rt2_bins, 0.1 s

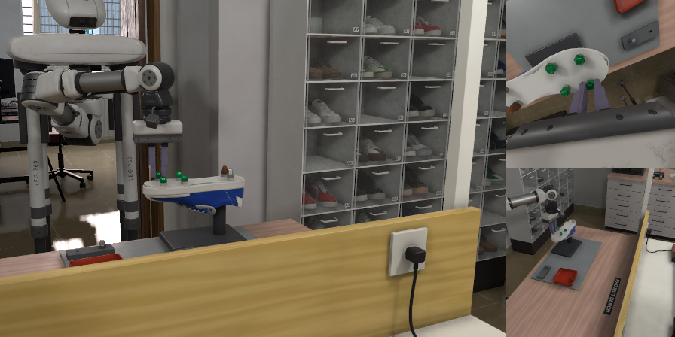R 797 160 190, -1 0 -100, -4 -100 0, 14. Camera 2117 -28 479, -93 30 -21, 30 95 1

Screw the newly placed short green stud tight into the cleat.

0 128 128 128 129 126 86 255
